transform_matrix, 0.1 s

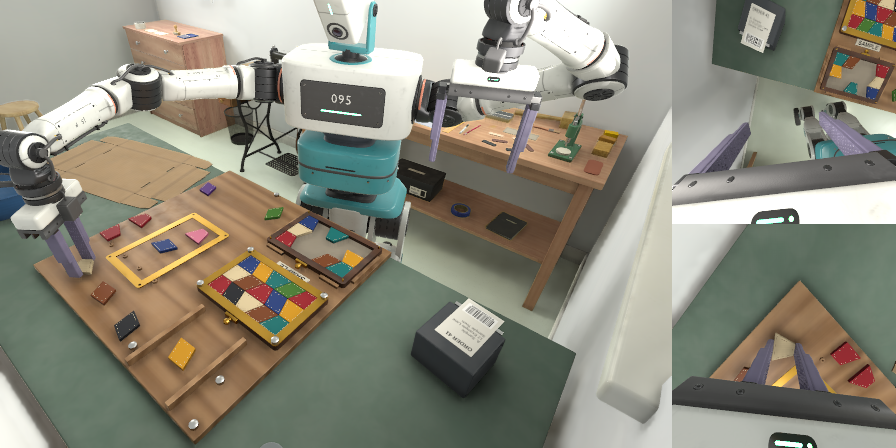R 595 -429 33, -1 0 -100, -97 -23 1, 38. L 330 299 261, 0 0 -100, 0 -100 0, 128. Base. Camera 1022 230 602, -76 -21 -61, -27 96 2
right matrix: 0.230 -0.973 -0.006 0.595 -0.973 -0.230 0.002 -0.429 -0.004 0.006 -1.000 0.033; gripper: 0.038
left matrix: 1.000 0.001 0.000 0.330 0.001 -1.000 -0.001 0.299 0.000 0.001 -1.000 0.261; gripper: 0.128
base: 0.000 0.000 0.000

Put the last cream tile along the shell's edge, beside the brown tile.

right matrix: 0.322 -0.947 -0.006 0.586 -0.947 -0.322 0.002 -0.407 -0.004 0.006 -1.000 0.057; gripper: 0.035
left matrix: 1.000 0.001 0.000 0.330 0.001 -1.000 -0.001 0.300 0.000 0.001 -1.000 0.261
